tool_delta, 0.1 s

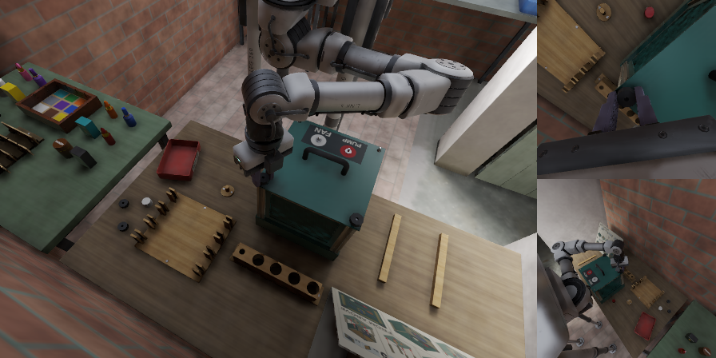R 3 494 325, 0 100 0, 83 0 56, 26. Base. Camera 748, 3 84 54, 100 -3 0

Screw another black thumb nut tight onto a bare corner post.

R500500502500500561490 B500500500
